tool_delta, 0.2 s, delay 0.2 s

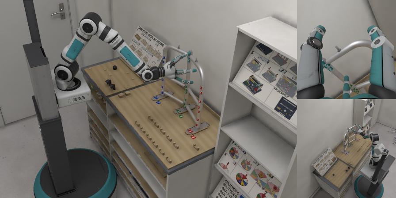R 237 1062 1705, 96 -3 29, 3 100 1, 158, tips 0 -90 147, 85 -28 146, 53 73 146, -52 72 147, -85 -28 146. Base. Camera 1488, 0 60 80, 100 -1 0

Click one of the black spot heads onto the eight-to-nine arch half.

R500465501t500500499i500500500m500500500r500500500l499500500
